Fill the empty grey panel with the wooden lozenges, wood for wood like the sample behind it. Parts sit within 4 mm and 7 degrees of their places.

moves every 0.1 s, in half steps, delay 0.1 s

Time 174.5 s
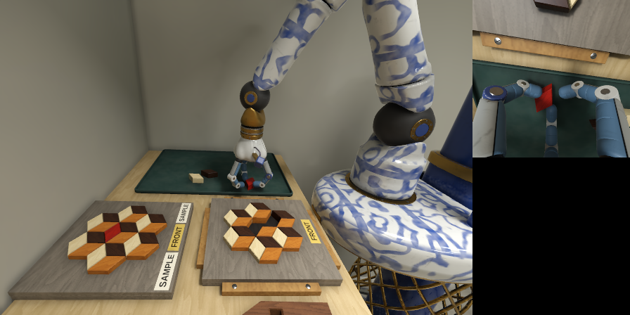C524 R515580387500600500406500534029t500476632i518510632m481512632e559452372

R500482500m504496498
R500466500t500504499
R501458498
R500456490500498500500m503495498
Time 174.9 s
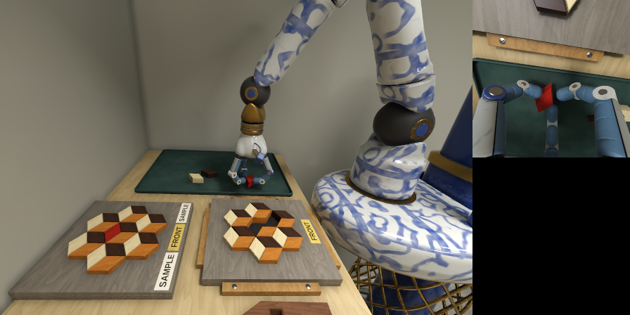C524 R515577387500600500406500534026t500476632i515509630m482512632e562450372

R498466467500494500500
R498480442500490500500
R500492412501484498500
R500498389500480500500
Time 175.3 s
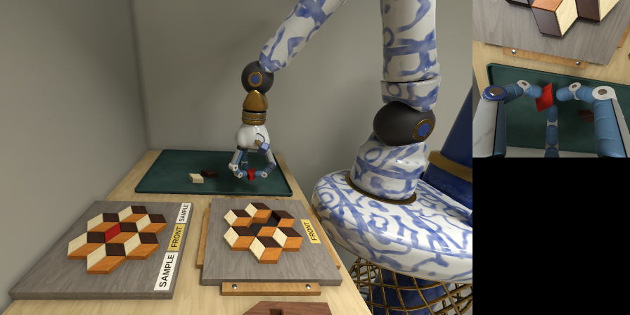C524 R514570380500600500405500530026t500476633i515509630m482512633e569447370

R498502377500478500500t500504498m503494498
R499506375498478499500
R498510385497480500500
R500512402497484500500
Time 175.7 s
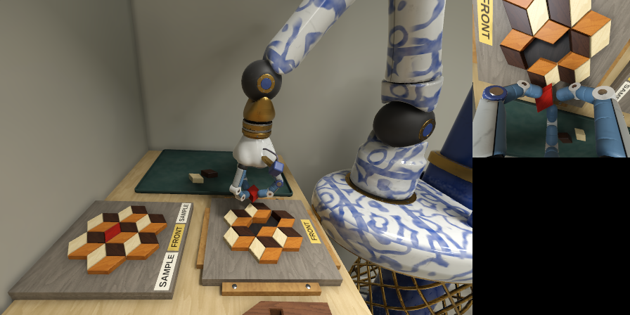C524 R514570351500600501401500512026t500476633i515509630m481512633e568449360

R500510430497488500500
R500508459497492500500
R500504482
Rm503493497
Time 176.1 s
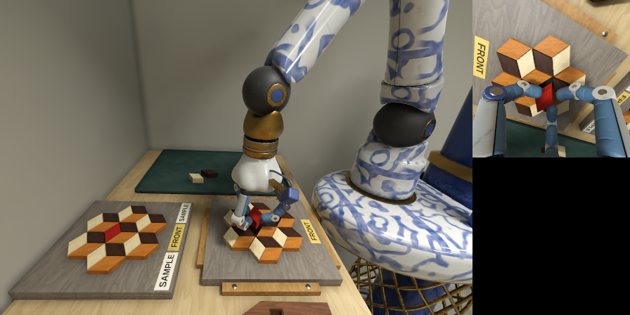C524 R514572338500600500400500504026t500476633i515509630m481512633e566450356

R500500500
hold
hold
R502504501500498500500
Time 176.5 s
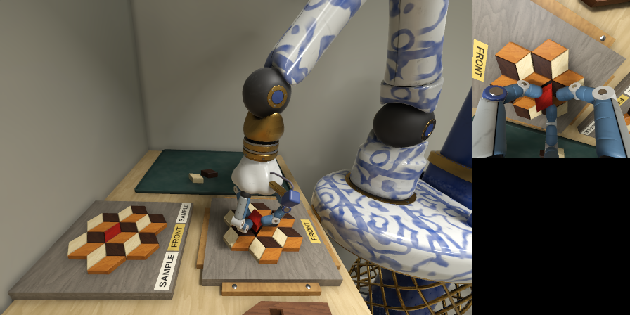C524 R514572337500600500400500504026t500476633i515509630m481512633e566450356

R502510504500496500500
R500514503
R500514500
R500512500
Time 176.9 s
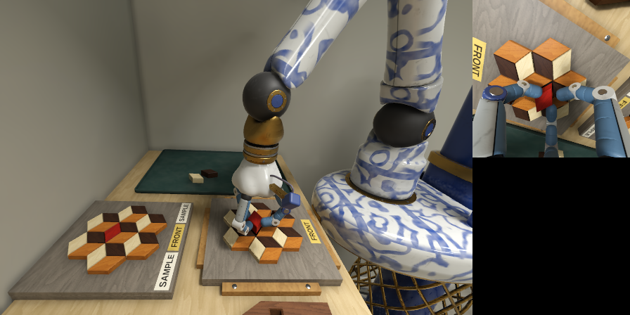C524 R515575338500600500400500503026t500476633i515509630m481511633e565451356

R500510500
R500506500
R498504499
hold
